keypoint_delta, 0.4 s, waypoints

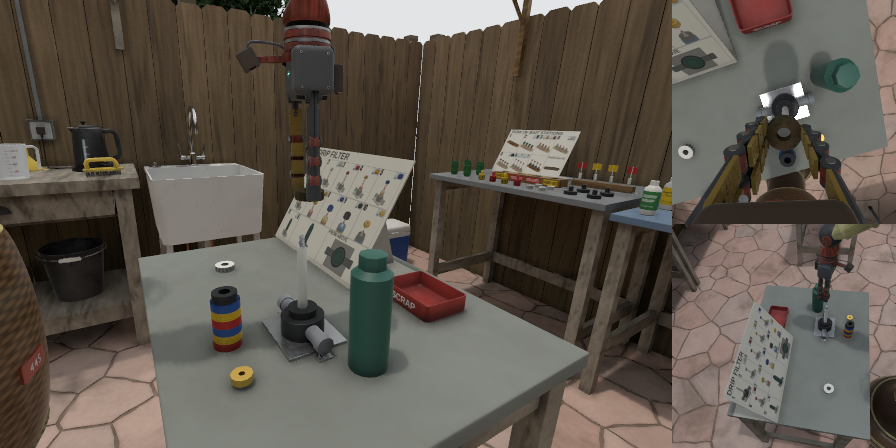R -38 87 526, 1 100 0, 27 0 -96, 40. Base. Camera 338, 1 27 96, 100 -2 0

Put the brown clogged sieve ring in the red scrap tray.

R588493542496501490499501509 B501500500
